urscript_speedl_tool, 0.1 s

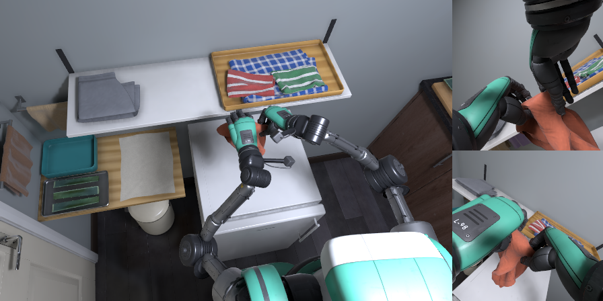R 144 839 522, -30 95 5, -39 -17 90, 2, tips 15 37 125, 22 55 127, 3 53 126, -12 47 122, -28 48 109. L 83 819 532, -12 72 68, 14 69 -71, 14, tips 15 -32 125, 21 -62 126, 4 -62 125, -13 -62 122, -28 -64 109. Base. Camera 1360, 4 88 47, 100 -4 0

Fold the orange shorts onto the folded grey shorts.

speedl(in_tool([0.000, 0.000, 0.000, 0.00, 0.00, 0.00]), a=5) # right
rq_move(255) # right
set_thumb([0.000, 0.000, 0.000]) # right
set_index([0.000, 0.000, 0.000]) # right
set_middle([0.000, 0.000, 0.000]) # right
set_ring([0.000, 0.000, 0.000]) # right
set_little([0.000, 0.000, 0.000]) # right
speedl(in_tool([-0.019, 0.015, 0.010, -0.16, 0.21, -0.09]), a=5) # left
rq_move(160) # left
set_thumb([0.000, 0.082, 0.000]) # left
set_index([0.000, -0.051, 0.000]) # left
set_middle([0.000, -0.051, 0.000]) # left
set_ring([0.000, -0.052, 0.000]) # left
set_little([0.000, -0.042, 0.000]) # left
set_base([0.000, 0.000, 0.00])
